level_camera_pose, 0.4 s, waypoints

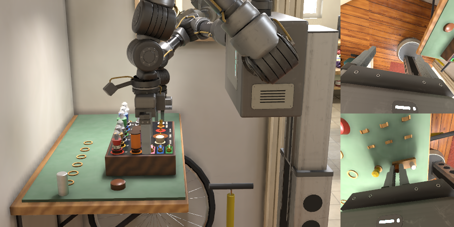R -55 601 1851, 0 100 0, 100 0 0, 11. L -61 370 1023, 0 100 0, -1 0 100, 110. Base. Camera 644, 0 29 96, 100 2 0
R486650713500600500600500500011 L485593506500600500499500600110 B500500500

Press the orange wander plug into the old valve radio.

R486642711500600500600500500000
